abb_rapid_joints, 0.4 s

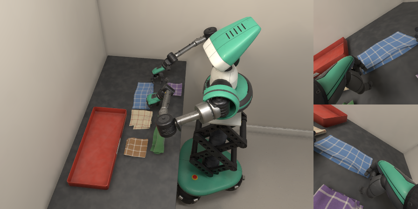R joints 60 74 -75 122 49 -48 57, 460 -217 881, -4 18 -98, 100 9 -2, 22, tips 15 21 124, 15 73 125, 6 44 75, -10 40 66, -22 39 60. L joints 83 34 -100 119 35 -76 104, 438 3 884, 0 -17 -99, -100 -9 2, 22, tips 15 -21 124, 15 -72 125, 7 -44 75, -10 -40 66, -21 -40 59. Torso joints 278. Base. Camera 150 1208 2229, 15 -66 -74, -98 -21 0
T_ROB_R: MoveAbsJ [60.3,74.1,-74.9,121.6,49.2,-48.2,57.0], vmax, fine, tool0;
T_ROB_R: g_MoveTo 21.9;
T_ROB_R: Set_thumb [14.9,21.3,124.4];
T_ROB_R: Set_index [15.0,72.7,125.3];
T_ROB_R: Set_middle [6.1,43.7,74.7];
T_ROB_R: Set_ring [-9.8,40.3,66.2];
T_ROB_R: Set_little [-21.5,39.0,59.6];
T_ROB_L: MoveAbsJ [83.1,34.1,-100.0,118.7,35.5,-75.8,103.6], vmax, fine, tool0;
T_ROB_L: g_MoveTo 21.8;
T_ROB_L: Set_thumb [14.7,-21.4,124.3];
T_ROB_L: Set_index [15.4,-72.4,125.5];
T_ROB_L: Set_middle [6.6,-44.0,74.6];
T_ROB_L: Set_ring [-9.9,-40.2,65.7];
T_ROB_L: Set_little [-21.3,-39.5,59.1];
Set_torso [277.8];
Set_base [0.0,0.0,0.0];

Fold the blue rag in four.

T_ROB_R: MoveAbsJ [63.4,75.1,-73.2,123.4,56.1,-49.7,47.1], vmax, fine, tool0;
T_ROB_R: g_MoveTo 23.2;
T_ROB_R: Set_thumb [14.8,20.1,124.4];
T_ROB_R: Set_index [14.6,73.1,125.3];
T_ROB_R: Set_middle [6.0,43.6,74.7];
T_ROB_R: Set_ring [-9.8,40.1,66.1];
T_ROB_R: Set_little [-21.3,39.0,59.6];
T_ROB_L: MoveAbsJ [87.2,35.8,-98.5,119.0,41.1,-72.2,94.8], vmax, fine, tool0;
T_ROB_L: g_MoveTo 24.0;
T_ROB_L: Set_thumb [14.8,-20.1,124.3];
T_ROB_L: Set_index [14.4,-73.4,125.5];
T_ROB_L: Set_ring [-9.9,-40.2,65.8];
T_ROB_L: Set_little [-20.9,-39.6,58.4];
Set_base [0.0,0.1,0.0];
